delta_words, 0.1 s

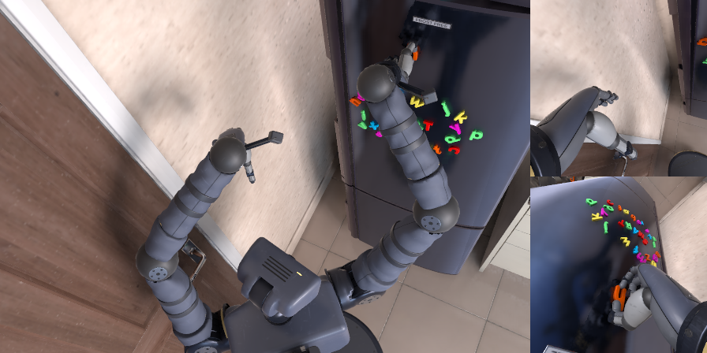R 170 856 752, 49 1 87, -7 100 2, 14, tips 17 27 106, 17 68 108, 6 43 71, -10 41 63, -21 40 57. L -246 958 575, 0 100 0, 28 0 -96, 96, tips 15 12 123, 21 -106 124, 4 -106 125, -13 -107 122, -28 -104 102. Camera 2397, -18 87 47, 98 20 0

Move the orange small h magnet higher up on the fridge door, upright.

R left 3 up 1 near 3 tipaway 0 close 2t500501500i500498499m500500500r500500500l500500500
